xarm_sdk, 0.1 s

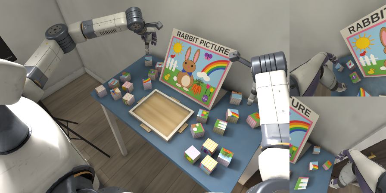R 691 -328 1076, 0 0 -100, 99 -15 0, 76, tips 15 0 124, 24 90 126, 6 93 125, -10 40 66, -22 39 59. L 712 213 1062, 0 0 -100, -94 -35 0, 76, tips 15 0 124, 23 -90 126, 6 -93 125, -10 -40 66, -22 -39 60. Base. Camera 127 -376 1588, 44 52 -73, 69 -72 -10
right.set_servo_cartesian([690.5, -328.4, 1075.6, 179.9, -0.1, 81.4])
right.set_gripper_position(674)
right.move_thumb(15.3, 0.4, 124.4)
right.move_index(23.9, 89.8, 125.7)
right.move_middle(6.0, 93.2, 125.3)
right.move_ring(-10.0, 39.8, 66.2)
right.move_little(-21.5, 39.3, 59.4)
left.set_servo_cartesian([712.3, 213.4, 1062.0, 179.9, 0.1, -69.4])
left.set_gripper_position(674)
left.move_thumb(15.3, -0.4, 124.4)
left.move_index(23.4, -90.0, 125.6)
left.move_middle(5.9, -93.1, 125.3)
left.move_ring(-10.1, -40.4, 65.8)
left.move_little(-21.5, -39.0, 60.0)
base.move(0.0, 0.0, 0.0)

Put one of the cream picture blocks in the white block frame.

right.set_servo_cartesian([704.6, -333.7, 1057.6, 179.9, -0.1, 78.4])
right.set_gripper_position(492)
right.move_thumb(15.3, 12.4, 124.4)
right.move_index(23.9, 81.1, 125.6)
right.move_middle(6.0, 81.2, 125.3)
right.move_ring(-10.6, 39.6, 66.9)
right.move_little(-21.3, 39.3, 59.2)
left.set_servo_cartesian([712.3, 213.4, 1047.0, 179.9, 0.1, -68.9])
left.set_gripper_position(505)
left.move_thumb(15.3, -12.4, 124.4)
left.move_index(23.4, -86.0, 125.6)
left.move_middle(5.8, -81.1, 125.3)
left.move_ring(-10.2, -40.5, 65.8)
left.move_little(-21.0, -38.3, 60.1)
